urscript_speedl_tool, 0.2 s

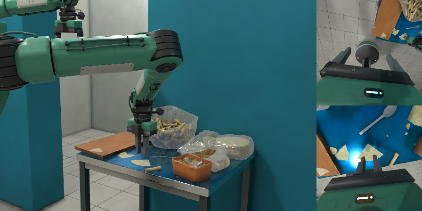R -55 452 1309, -1 100 0, 81 0 -59, 24. L -358 90 1474, 0 100 0, 84 0 -54, 110. Camera 1237, 0 20 98, 100 -2 0

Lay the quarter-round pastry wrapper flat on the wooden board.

speedl(in_tool([0.011, 0.006, 0.063, 0.00, -0.01, 0.04]), a=5) # right
rq_move(200) # right
speedl(in_tool([0.000, 0.000, 0.000, 0.00, 0.00, 0.00]), a=5) # left
rq_move(0) # left
